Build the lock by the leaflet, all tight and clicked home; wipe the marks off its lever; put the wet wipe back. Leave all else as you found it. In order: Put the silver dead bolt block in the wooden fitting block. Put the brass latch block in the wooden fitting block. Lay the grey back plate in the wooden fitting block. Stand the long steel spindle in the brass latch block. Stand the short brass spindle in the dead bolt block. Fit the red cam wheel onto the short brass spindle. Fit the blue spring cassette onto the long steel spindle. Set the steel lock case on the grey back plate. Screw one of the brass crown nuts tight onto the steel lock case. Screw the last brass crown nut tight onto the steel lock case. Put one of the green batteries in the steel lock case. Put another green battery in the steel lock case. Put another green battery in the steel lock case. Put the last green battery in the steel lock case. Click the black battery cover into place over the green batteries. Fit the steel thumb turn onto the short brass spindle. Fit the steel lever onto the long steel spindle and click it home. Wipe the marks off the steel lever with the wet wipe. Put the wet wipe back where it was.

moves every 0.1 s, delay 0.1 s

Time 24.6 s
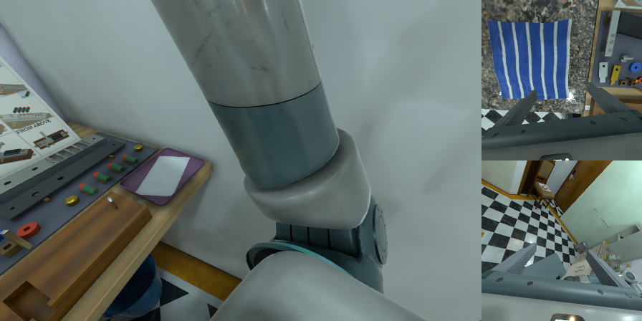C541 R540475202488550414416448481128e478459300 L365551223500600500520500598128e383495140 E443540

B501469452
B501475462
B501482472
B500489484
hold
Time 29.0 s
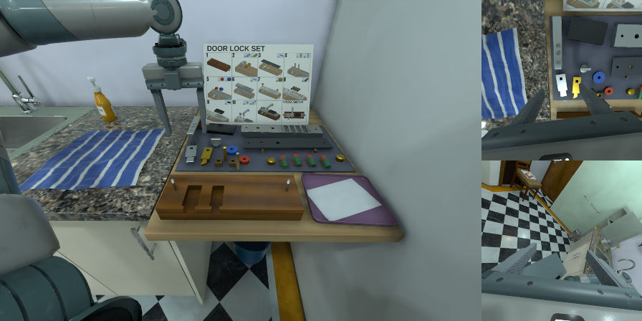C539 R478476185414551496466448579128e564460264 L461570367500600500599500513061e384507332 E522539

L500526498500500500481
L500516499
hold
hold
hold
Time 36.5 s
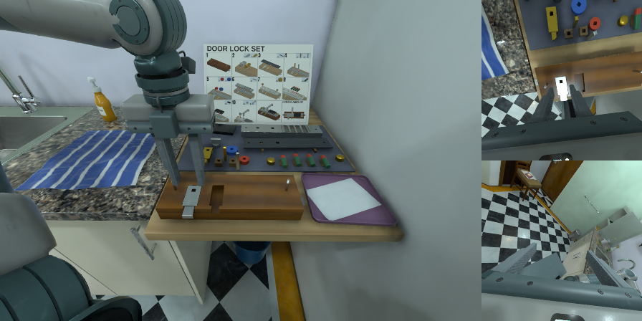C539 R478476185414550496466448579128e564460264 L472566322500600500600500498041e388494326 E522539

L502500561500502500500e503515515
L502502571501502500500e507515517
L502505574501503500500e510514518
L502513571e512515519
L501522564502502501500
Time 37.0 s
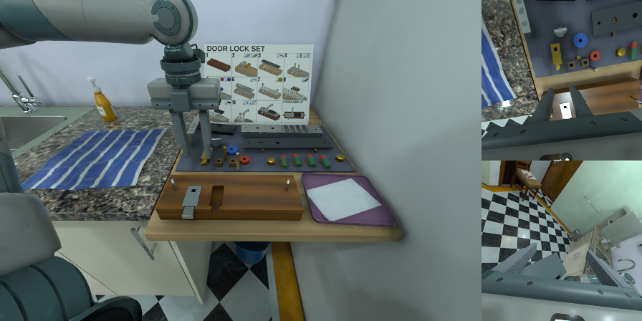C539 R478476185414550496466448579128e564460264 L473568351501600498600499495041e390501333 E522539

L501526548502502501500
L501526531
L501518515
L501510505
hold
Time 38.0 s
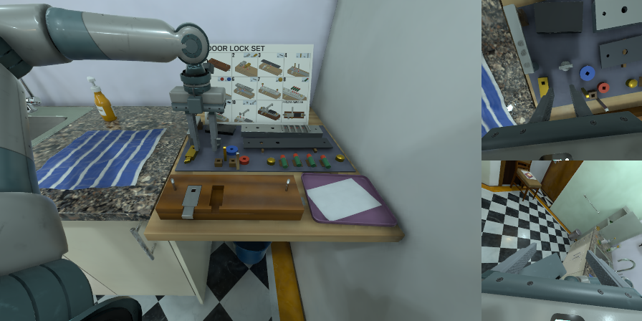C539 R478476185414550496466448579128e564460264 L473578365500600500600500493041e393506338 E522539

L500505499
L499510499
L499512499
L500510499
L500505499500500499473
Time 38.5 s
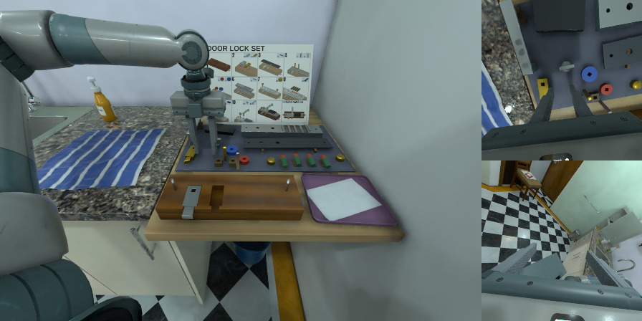C539 R478476185414551496466448579128e564460264 L473581365500600500600500494041e392508339 E522539

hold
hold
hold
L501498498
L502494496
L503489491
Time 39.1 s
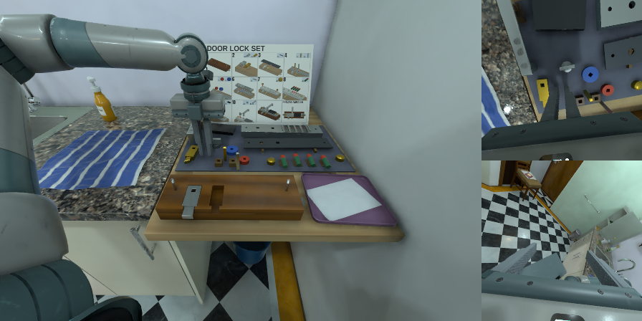C539 R478476185414551496466448579128e564460264 L473582364501600500600499494014e392508339 E522539

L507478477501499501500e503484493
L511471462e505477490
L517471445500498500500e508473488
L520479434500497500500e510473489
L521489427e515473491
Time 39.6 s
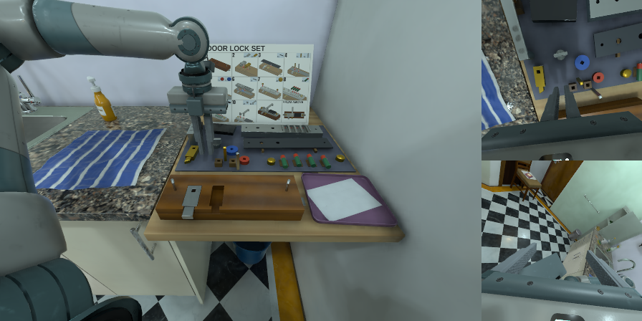C539 R478476184414550496466448579128e564460264 L477573352500600501600500495014e394500335 E522539

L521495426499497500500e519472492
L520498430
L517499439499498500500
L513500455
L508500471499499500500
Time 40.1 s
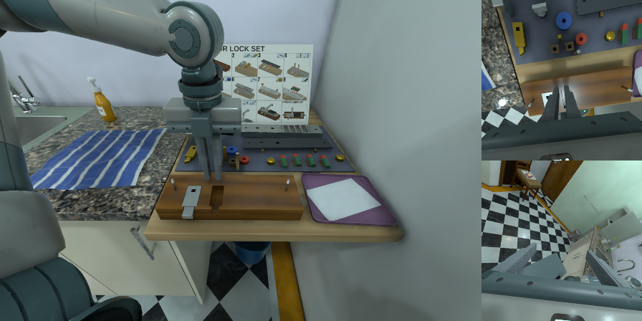C539 R478476185414550496466448579128e564460264 L485571322500600501600500499014e402488332 E522539

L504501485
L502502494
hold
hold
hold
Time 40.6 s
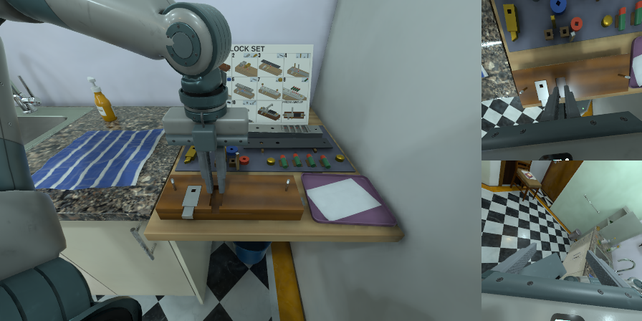C539 R478476185414550496466448579128e564460264 L486572319500600500600500499014e404487332 E522539

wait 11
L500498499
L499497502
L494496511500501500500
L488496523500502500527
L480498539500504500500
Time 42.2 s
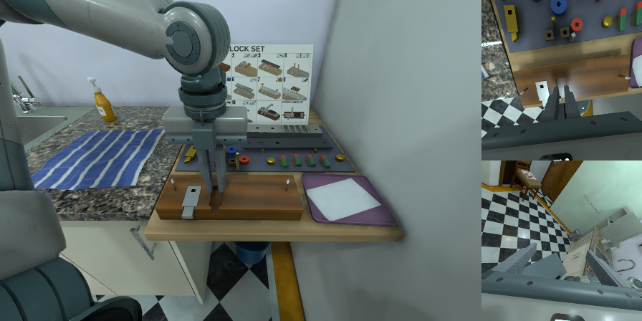C539 R478476185414550496466448579128e564460264 L484571322500600500600500498031e401490332 E522539

L473499553500506500500e467530503
L468500562500506500500e466533502
L465499566501507500500e470531500
L465499567501507501500
L465501566501507501500
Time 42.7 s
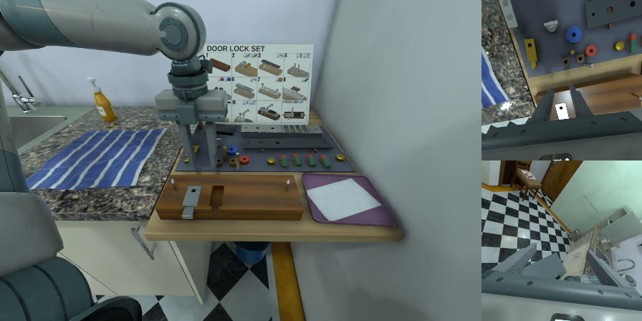C539 R478476185414550496466448579128e564460264 L473571344501600499600499490041e388503333 E522539

L469507559501506501500
L475513548501504501500
L483516532501503501500
L491515517
L497510507
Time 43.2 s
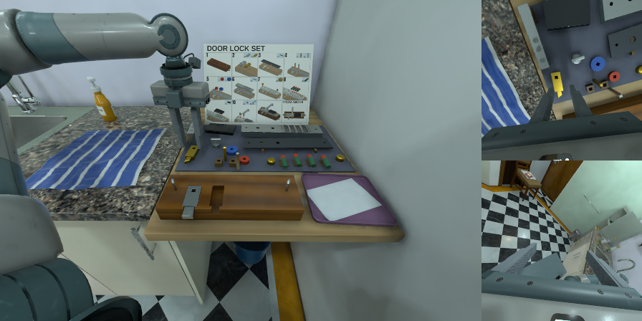C539 R478476185414551496466448579128e564460264 L462575365500600499599499483041e384512334 E522539

hold
hold
L501499499501500500500
hold
hold
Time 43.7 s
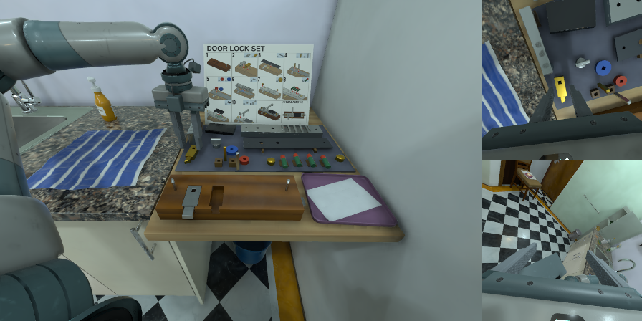C539 R478476185414550496466448579128e564460264 L462578367500600500599500483041e383512335 E522539

L500502499500499500500
L499506500500498500500
L499510501500497500500e499502500
L499512501
L500509500501498500500
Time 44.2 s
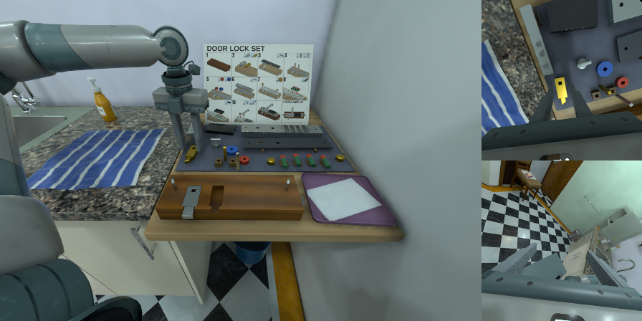C539 R478476185414550496466448579128e564460264 L461580367500600500599500485041e383513335 E522539

L500505499501499500473
hold
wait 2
L501499499
L502495496
L504489492
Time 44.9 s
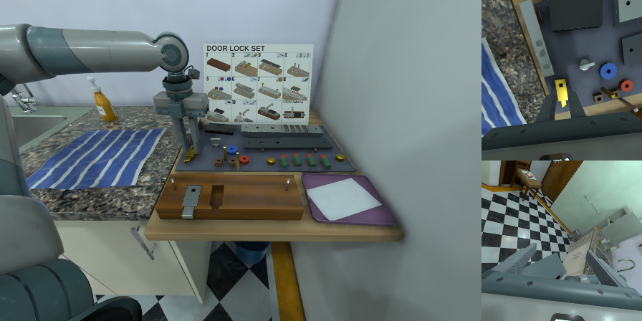C539 R478476185414551496466448579128e564460264 L461582367500600500599500486025e383513335 E522539

L511478479500499500500
L518470465500497500500
L527471449500496500500e513472495
L532478438500495500500e518469496
L534488432499495500500e523468497
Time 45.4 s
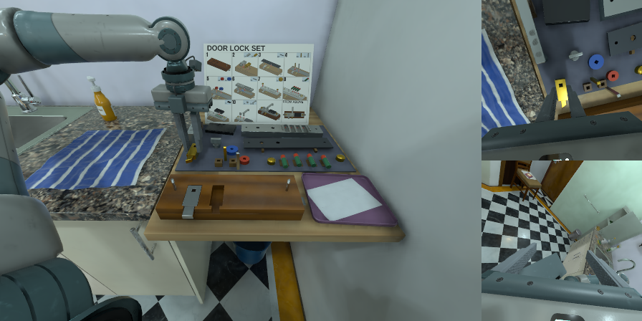C539 R478476184414551496466448579128e564460264 L468573355500600501599500489025e387505333 E522539

L535494430499495500500
L535498431499495500500
L533499433499495500500
L528500443499496499500
L521500456499497499500
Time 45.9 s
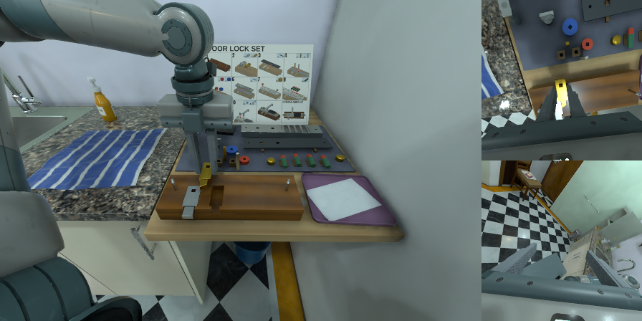C539 R478476185414550496466448579128e564460264 L482571325499600501600501497025e400491332 E522539

L513500473499498499500
L507501486
hold
hold
L501500499
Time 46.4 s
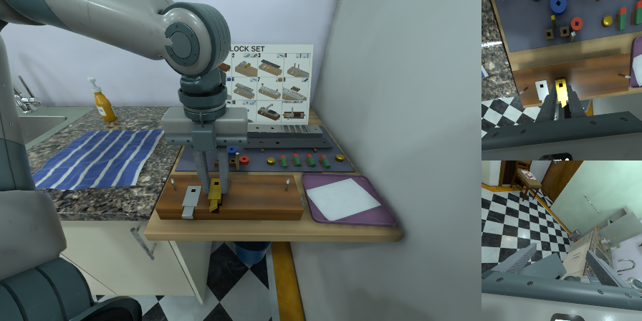C539 R478476185414551496466448579128e564460264 L486572319500600500600500499025e404488332 E522539

Le501498498
hold
hold
hold
hold
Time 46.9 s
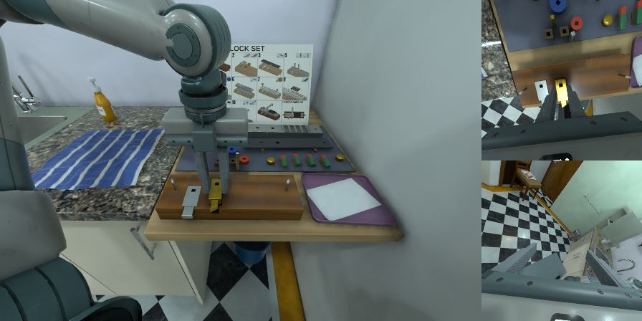C539 R478476185414550496466448579128e564460264 L486572319500600500600500499025e404488332 E522539

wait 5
L500500498
L500501498499500500500
L500503498
L501504499
L501505499
L501505499
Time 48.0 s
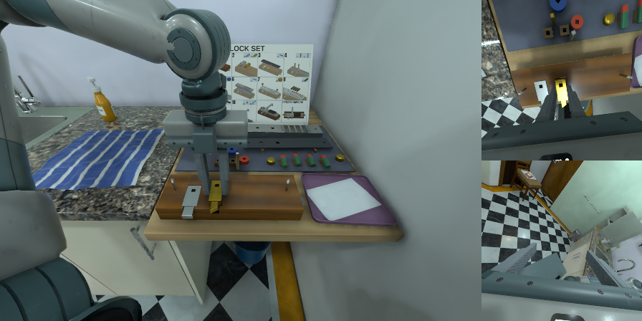C539 R478476185414550496466448579128e564460264 L486574319500600499600500499025e404488332 E522539

L500505498
L500505498
L500505499
L501504499
L501503499
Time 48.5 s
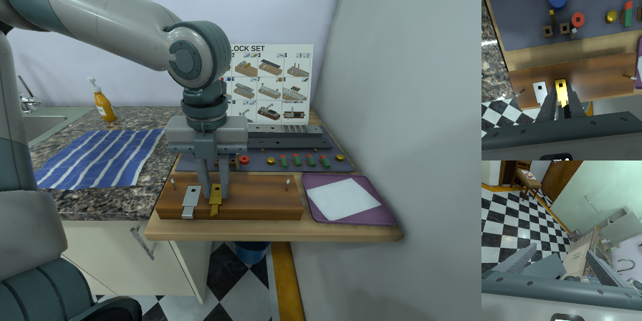C539 R478476185414550496466448579128e564460264 L486576319500600499600500499025e405489334 E522539

hold
hold
hold
L500499499500500500500
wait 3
L501499499500500500510
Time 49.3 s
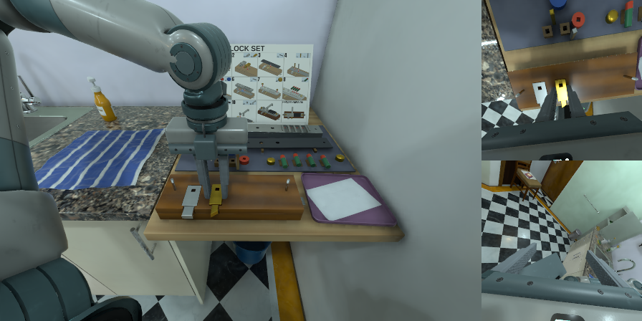C539 R478476185414550496466448579128e564460264 L486576319500600500600500499025e405489334 E522539

L501499499500500500509
hold
L501497499
L501493499500501500500
L506484505500505500500
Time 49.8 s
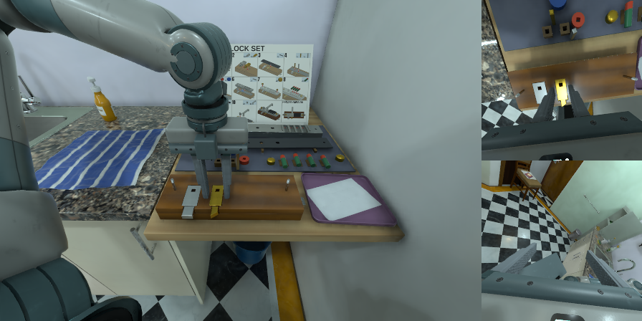C539 R478476185414550496466448579128e564460264 L486576319500600499600500499034e405489333 E522539

L514476514500511500538
L525477528500521500500
L536484541500530500500e530508520
L544492550500537500500e539514527
L548497556501541500500e544517529
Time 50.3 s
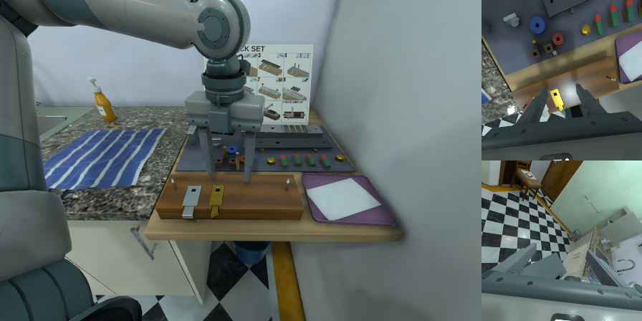C539 R478476185414551496466448579128e564460264 L498568334500600499593500463072e413491339 E522539

L550499557501543500500e547521530
L550500558501544499500e549522528
L551500558501544499500
L551500558501544499500
L550502558502543499500
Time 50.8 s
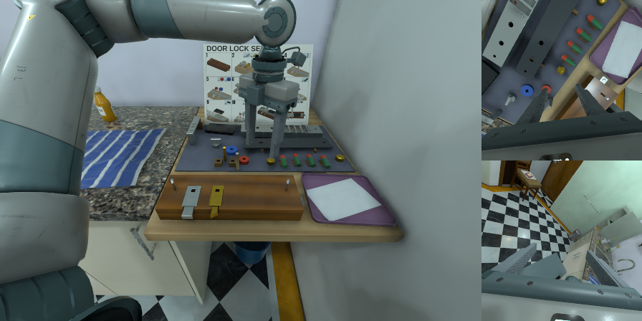C539 R478476185414551496466448579128e564460264 L519568358500600498553499415072e433500350 E522539

L550504558502543499500e556524516
L546511553502540499500e553525513
L541520547502535500500e549527511
L529524534502525500500e535525509
L518523521501516499500e522519507
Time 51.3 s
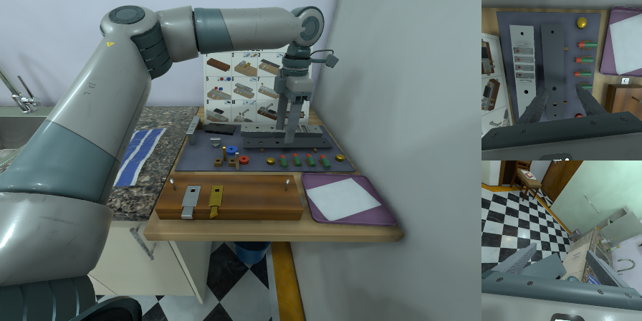C539 R478476184414550496466448579128e563460264 L535574377499600499507499400072e454511356 E522539

L509516510
L503508503501503499500
hold
hold
hold
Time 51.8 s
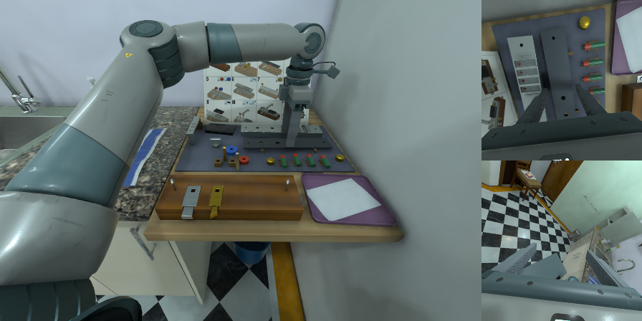C539 R478476184414550496466448579128e563460264 L537578380500600499501499400072e456514357 E522539

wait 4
L500502499
L500506499501500500500
L500510499
L500512498
L500509498
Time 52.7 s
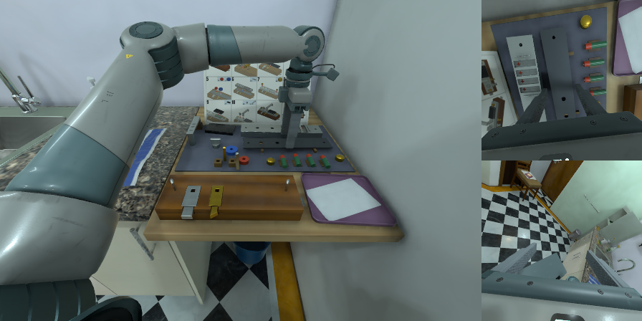C539 R478476184414550496466448579128e564460264 L537581380500600500501500400072e455515357 E522539

L500505499500500500473
hold
hold
hold
L500499499
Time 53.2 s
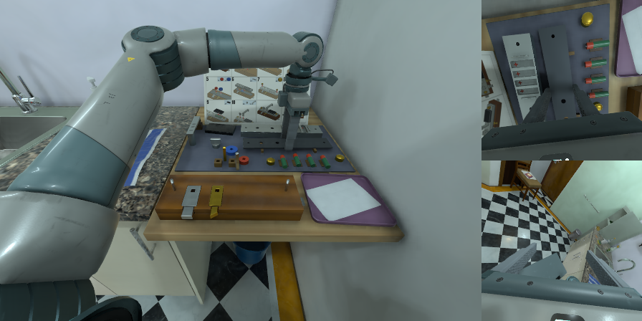C539 R478476184414550496466448579128e564460264 L537582380500600500501500400057e455516358 E522539

L499496499
L498490497
L493477491
L487463481
L476456466e474473490
L466458453e463471488
L458471444e455477489
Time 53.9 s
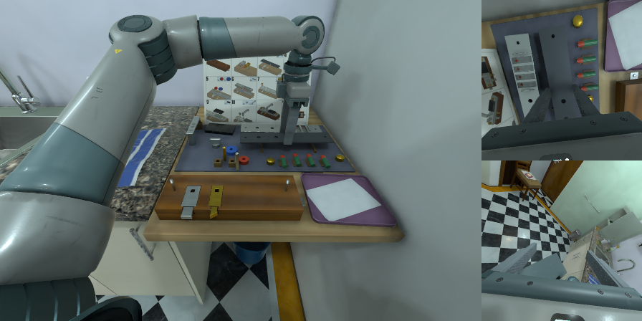C539 R478476184414550496466448579128e563460263 L532571373500600501501501400057e447508354 E522539

L454483440e452484490
L453493438e452489490
L452497437499501501500e454491489
L452499436e456492488
L453499436e458493487
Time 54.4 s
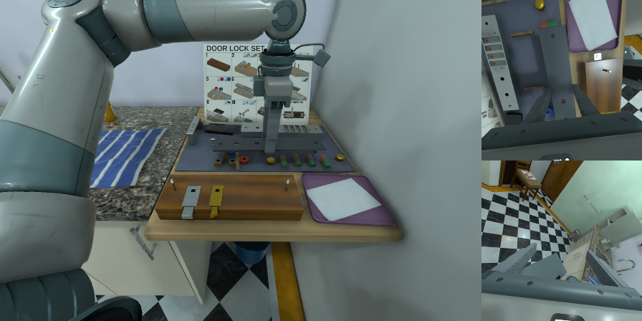C539 R478476184414550496466448579128e564460264 L511566346500600501500501400057e427502350 E522539

L454499438e461493486
L457499442e465494486
L465499453e473495488
L475499465e481496491
L486499480
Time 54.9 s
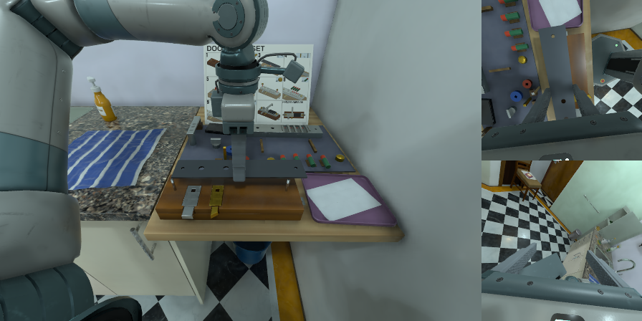C539 R478476185414550496466448579128e564460264 L495566325500600501500501400057e413499344 E522539

L494499490
hold
hold
L500499498
hold
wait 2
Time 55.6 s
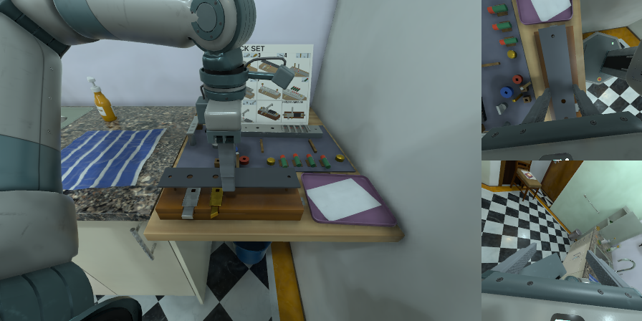C539 R478476185414550496466448579128e564460264 L493566322500600500500500400057e412499344 E522539

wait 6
L501500499500501500500
L501501499
L501503499
L501504499
L501506499
L501506499
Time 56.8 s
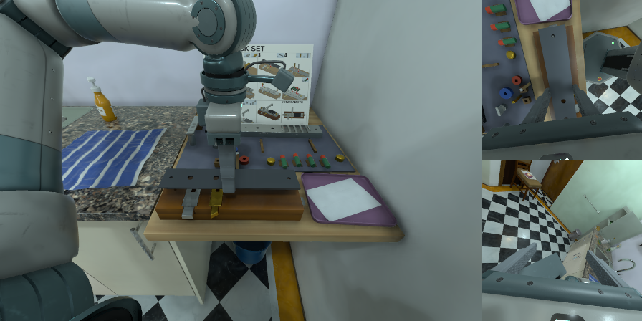C539 R478476185414550496466448579128e564460264 L493568322500600500499500400057e412500344 E522539

L501506499
L500506498
L500506498
L500506498
L501506499
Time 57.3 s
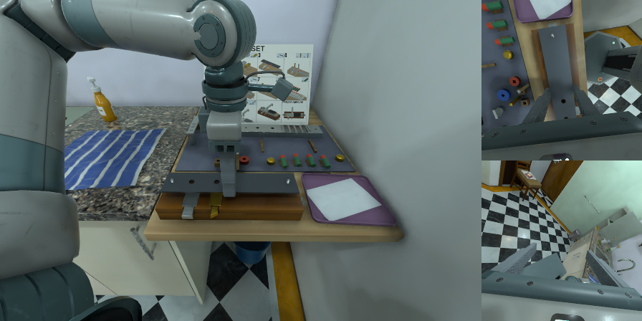C539 R478476185414550496466448579128e564460264 L493571322500600500499500400057e413501345 E522539

L501506499
L501505499
L500505499
L500505499
L500506499
